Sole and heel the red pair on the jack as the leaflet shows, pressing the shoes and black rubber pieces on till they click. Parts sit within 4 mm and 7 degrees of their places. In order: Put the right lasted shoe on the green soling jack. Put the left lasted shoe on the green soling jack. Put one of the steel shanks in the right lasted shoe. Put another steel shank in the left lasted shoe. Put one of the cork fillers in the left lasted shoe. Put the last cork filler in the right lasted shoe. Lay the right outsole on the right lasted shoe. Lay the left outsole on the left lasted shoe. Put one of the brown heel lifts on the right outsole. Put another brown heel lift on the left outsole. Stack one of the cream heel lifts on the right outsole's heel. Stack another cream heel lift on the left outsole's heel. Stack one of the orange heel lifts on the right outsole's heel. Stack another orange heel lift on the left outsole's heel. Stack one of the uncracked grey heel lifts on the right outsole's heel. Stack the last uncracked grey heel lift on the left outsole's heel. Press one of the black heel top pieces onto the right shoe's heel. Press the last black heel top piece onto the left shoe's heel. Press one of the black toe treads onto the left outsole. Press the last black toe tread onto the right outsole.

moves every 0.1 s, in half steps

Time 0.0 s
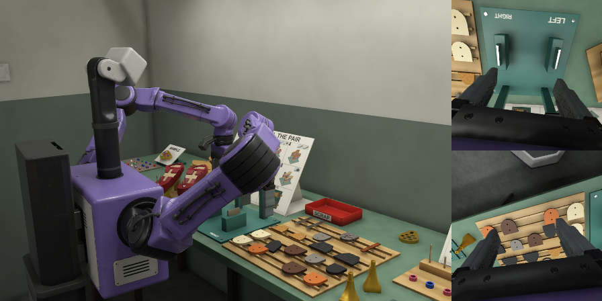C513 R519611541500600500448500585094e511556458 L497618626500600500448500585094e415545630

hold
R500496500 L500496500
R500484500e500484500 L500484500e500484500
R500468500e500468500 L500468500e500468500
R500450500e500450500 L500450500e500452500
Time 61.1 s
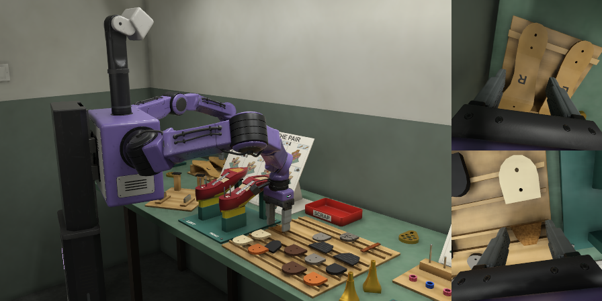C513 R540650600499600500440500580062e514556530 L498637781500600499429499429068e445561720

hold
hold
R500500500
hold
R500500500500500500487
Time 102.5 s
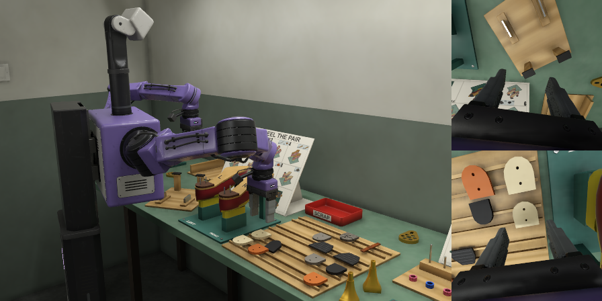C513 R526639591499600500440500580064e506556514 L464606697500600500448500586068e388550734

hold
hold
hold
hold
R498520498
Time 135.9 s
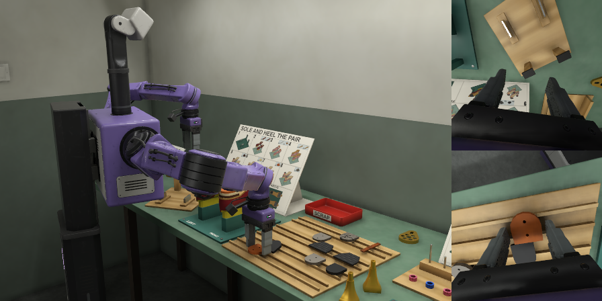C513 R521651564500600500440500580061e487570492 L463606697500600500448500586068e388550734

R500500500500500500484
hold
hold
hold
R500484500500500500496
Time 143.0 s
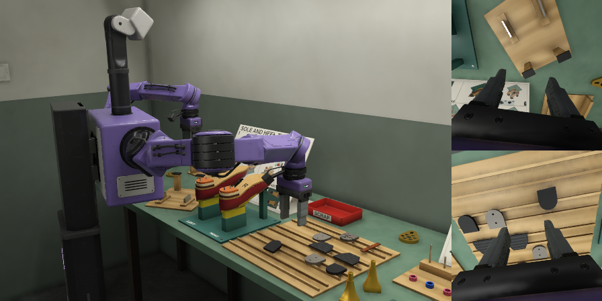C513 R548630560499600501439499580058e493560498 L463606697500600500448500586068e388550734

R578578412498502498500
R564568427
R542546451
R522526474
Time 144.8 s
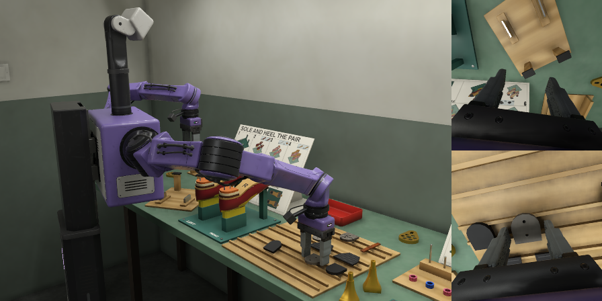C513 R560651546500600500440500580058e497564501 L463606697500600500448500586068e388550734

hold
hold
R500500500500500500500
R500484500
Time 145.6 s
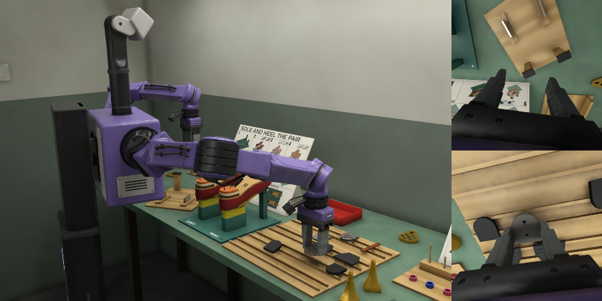C513 R559643547500600501440499580045e495564498 L464606697500600500448500586068e388550734

R434404569
R419418583498498500500
R410428593
R407432596
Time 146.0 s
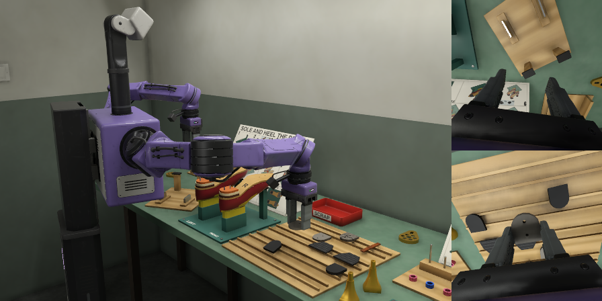C513 R548629559501600500440500580045e492561497 L463606697500600500448500586068e388550734

R405432598500498502500
R405434598e514454525
R405434596
R403436598502498502500
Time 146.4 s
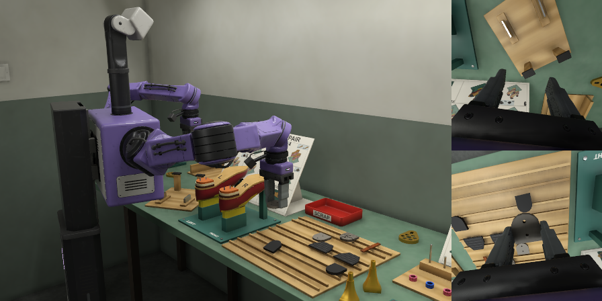C513 R534618574501600500439501579045e494554500 L463606697500600500448500586068e388550734

R401442600
R399452602500498502500
R397462606e524426574
R396474608500498502500
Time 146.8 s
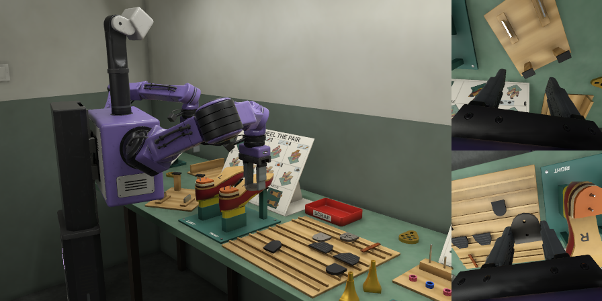C513 R519610589501600500438501579045e497543509 L463606697500600500448500586068e388550734

R394486609
R405504596502498502500
R425526576
R450536550e521488556
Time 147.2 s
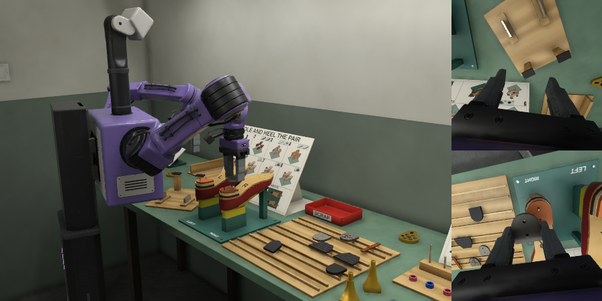C513 R504609605500600499438501578045e500533524 L463606697500600500448500586068e388550734

R472530526
R487518511
hold
hold
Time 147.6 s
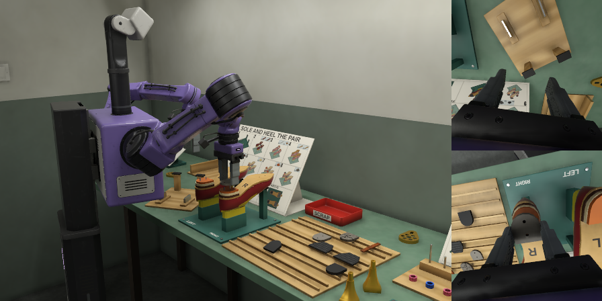C513 R501613608500600500438500578045e502533528 L464606697500600500448500586068e388550734

hold
hold
R502504500
R502510500500498500500
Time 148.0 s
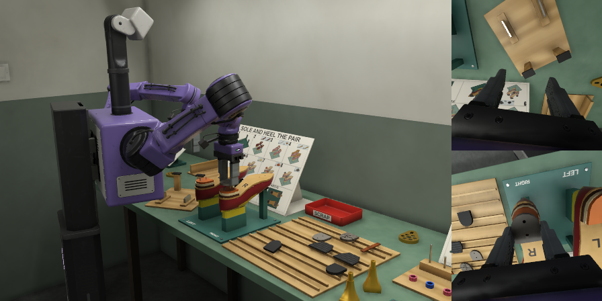C513 R501613608500600500438500578045e502533528 L463606697500600500448500586068e388550734

R502512500
R500514500
R500514500
R500514500
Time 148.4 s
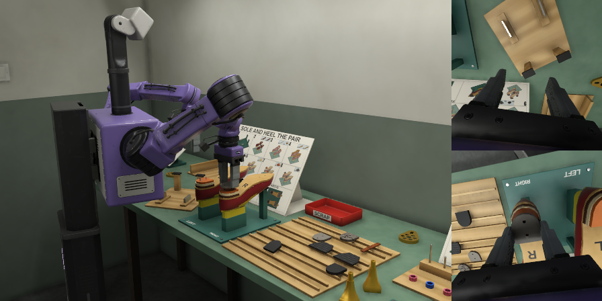C513 R501615608500600500437500578045e503534528 L463606697500600500448500586068e388550734

hold
hold
R500502500
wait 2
R500506500
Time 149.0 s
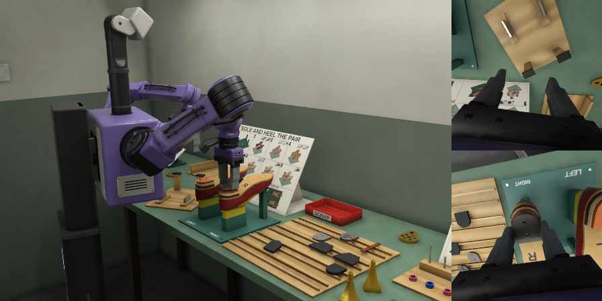C513 R501616608500600500437500578045e503534529 L463606697500600500448500586068e388550734

R500510500
hold
R500506500500500500511
hold
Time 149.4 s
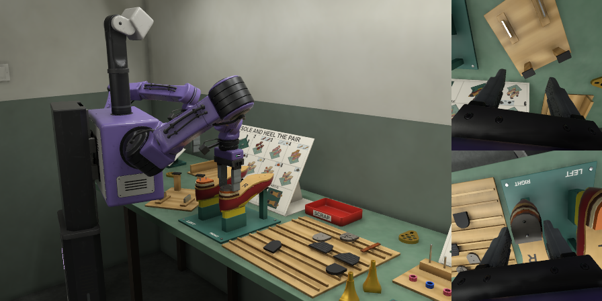C513 R501618608500600500437500578056e504534529 L464606697500600500448500586068e388550734

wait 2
R500496500
R502474500
R510448497e485490485
R541436487500502500500e484496473
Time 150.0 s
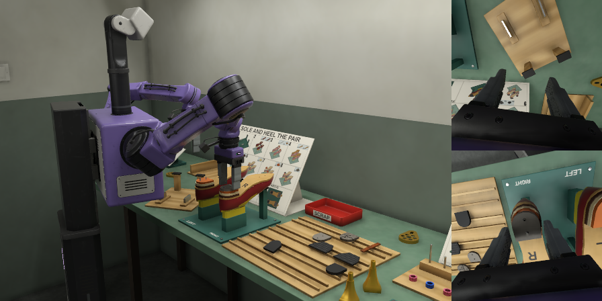C513 R501615608500600500437500578056e503533528 L464606697500600500448500586068e388550734

R576442476e489508465
R609464467e497522466
R628488461500502500500e507534470
R636512459
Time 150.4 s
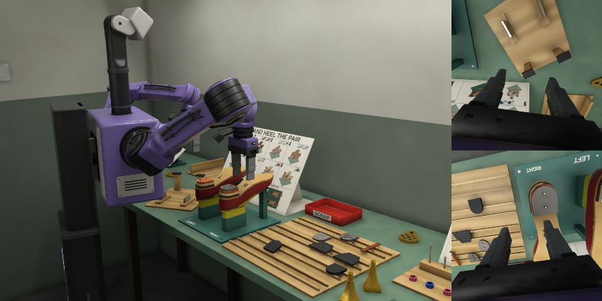C513 R515607604499600501438499578056e502536523 L463606697500600500448500586068e388550734

R638530458498502498500
R634548459498502498500
R628566461
R620580464500502498500e530552507
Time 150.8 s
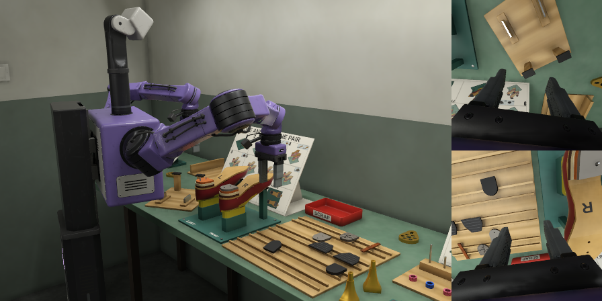C513 R536613598499600500438500579056e505542522 L463606697500600500448500586068e388550734

R616590464500502498500e533556513
R611596465e533556519
R611598465500502498500e532552527
R609598467e531552533
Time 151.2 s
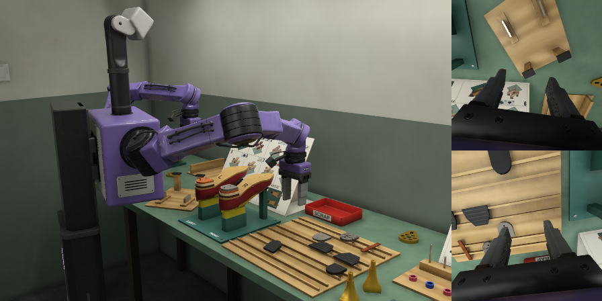C513 R554627592499600500439499579056e510550525 L463606697500600500448500586068e388550734

R607596469500502496500e531554537
R595586472e529554537
R578572477e525550534
R551548486500502498500
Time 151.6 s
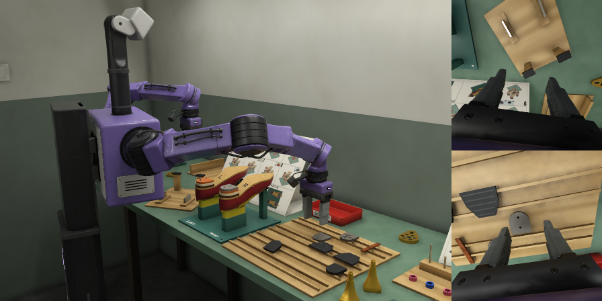C513 R569641588500600500440500580056e514558530 L464606697500600500448500586068e388550734

hold
R510510499
hold
hold
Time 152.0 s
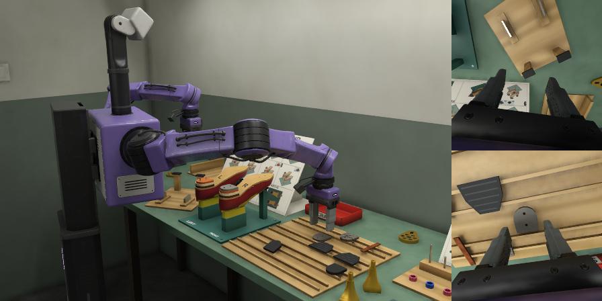C513 R573644587500600500441500580056e515561532 L463606697500600500448500586068e388550734

hold
R500520500
R502538500
R500552498
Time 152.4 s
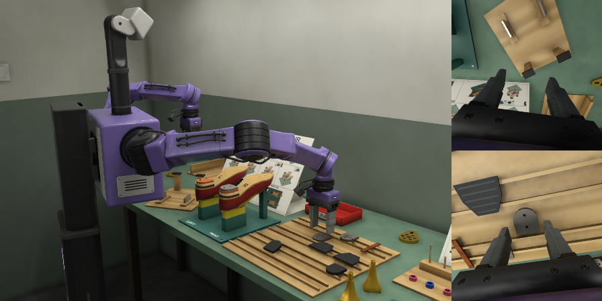C513 R573647587500600500441500580056e516561532 L463606697500600500448500586068e388550734

R502552500
R500538500
R500520500
hold
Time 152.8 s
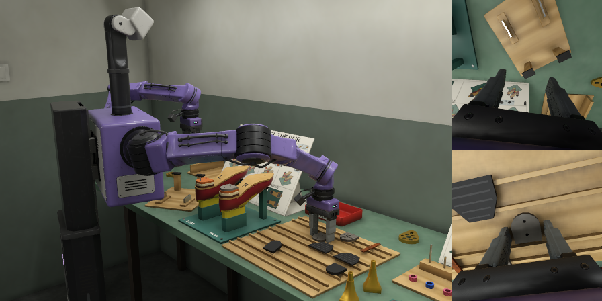C513 R573653587500600500440500580056e517564534 L464606697500600500448500586068e388550734

hold
hold
R500500500500500500486
hold
hold
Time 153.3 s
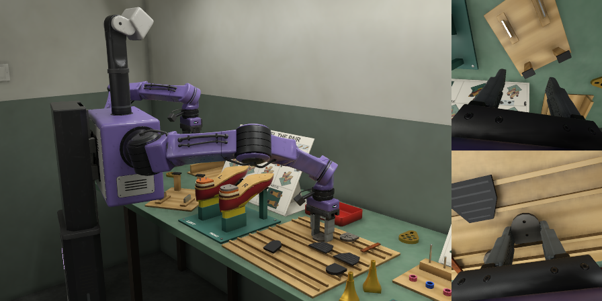C513 R573653587501600500441500580045e517564534 L463606697500600500448500586068e388550734

hold
R500484500500500500496
R500460500
R492426505e490470481
R475398512
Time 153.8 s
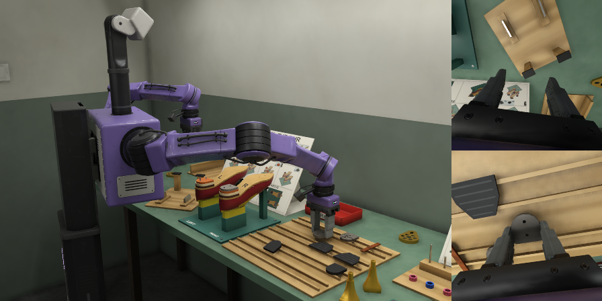C513 R573649587501600500441500580045e516562533 L464606697500600500448500586068e388550734

R452386524
R429388536
R410396544
R401402550e475444484
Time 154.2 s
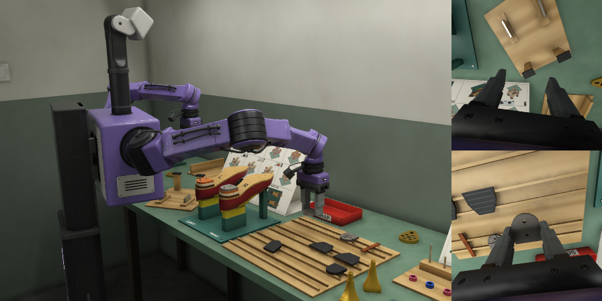C513 R564631592501600500441500580045e512553529 L463606697500600500448500586068e388550734

R397406551500498502500e475448488
R395408553e476448494
R391414555e478448502
R385424558e479446510
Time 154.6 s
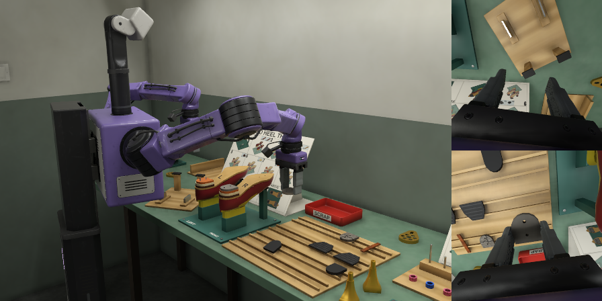C513 R548617600501600501440500580045e509544527 L464606697500600500448500586068e388550734

R376442562e480450518
R372458565498498502500e483452529
R368474567e487456537
R366486569
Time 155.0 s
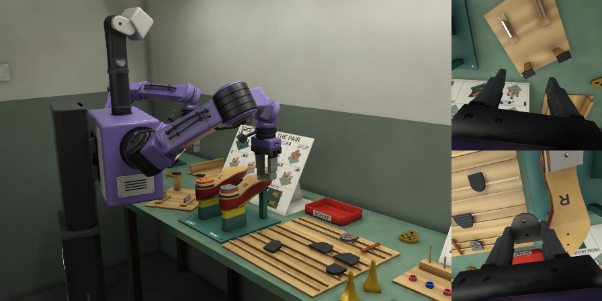C513 R529609610501600500439501580045e506537531 L463606697500600500448500586068e388550734

R366496569500498502500
R366500569
R366500569e488462569
R364500569e488464575
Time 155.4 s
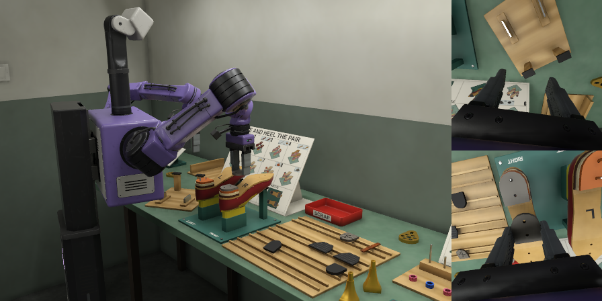C513 R508608620501600499439501579045e504530540 L463606697500600500448500586068e388550734

R364500569502498502500e483466581
R364500569e476466588
R378510560e479474586
R406530548
